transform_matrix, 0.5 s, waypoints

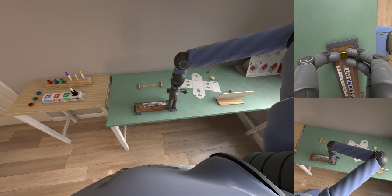R 580 -260 829, 0 0 -100, -96 28 0, 14, tips 0 -19 158, 15 17 160, -15 18 160. Base. Camera 131 -17 1498, 62 -8 -78, -14 -99 0
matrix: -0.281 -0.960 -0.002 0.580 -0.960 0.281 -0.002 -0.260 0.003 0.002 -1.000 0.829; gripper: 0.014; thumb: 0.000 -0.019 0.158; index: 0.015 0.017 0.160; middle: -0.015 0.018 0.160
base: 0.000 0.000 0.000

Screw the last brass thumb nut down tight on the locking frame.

matrix: -0.177 -0.984 -0.007 0.580 -0.984 0.177 0.001 -0.259 0.000 0.007 -1.000 0.829; gripper: 0.018; thumb: 0.000 -0.021 0.158; index: 0.015 0.019 0.160; middle: -0.015 0.020 0.160
